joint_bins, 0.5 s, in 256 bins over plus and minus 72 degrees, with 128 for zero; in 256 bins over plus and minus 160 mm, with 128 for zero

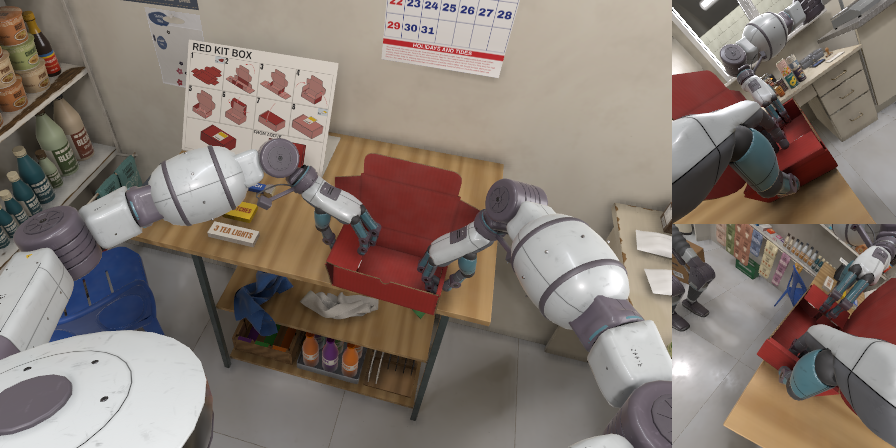R joints 128 54 -96 83 115 -76 -67, 778 -326 851, 0 -20 -98, -5 98 -20, 5, tips 30 72 142, 30 99 154, 6 97 155. L joints 112 28 -74 82 114 -59 -50, 793 -89 887, -1 -27 -96, 5 96 -27, 49, tips 22 -18 154, 30 -85 154, 6 -89 154. Torso joints 298. Base. Camera 75 -253 1720, 67 18 -72, 28 -96 2

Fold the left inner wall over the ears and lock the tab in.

128 128 128 127 128 128 128 0 128 128 128 128 128 128 128 128 128 134 124 120 126 119 122 137 71 127 142 132 128 118 132 127 122 131 128 128 128 128
